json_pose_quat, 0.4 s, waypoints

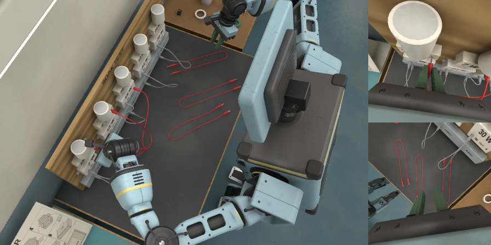R 400 -311 288, 16 23 -96, 83 -56 0, 24. L 628 282 268, 58 -1 -81, 0 -100 1, 11. Base. Camera 219 489 1446, 13 -34 -93, -92 -39 1
{"right": {"position": [0.400, -0.311, 0.288], "rotation": [0.067, -0.873, -0.465, -0.127], "gripper": 0.024}, "left": {"position": [0.628, 0.282, 0.268], "rotation": [0.005, 0.952, 0.000, 0.307], "gripper": 0.011}, "base": [0.000, 0.000, 0.000]}

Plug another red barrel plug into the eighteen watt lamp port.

{"right": {"position": [0.401, -0.311, 0.288]}, "left": {"position": [0.644, 0.282, 0.268], "rotation": [0.005, 0.952, -0.001, 0.308], "gripper": 0.000}}
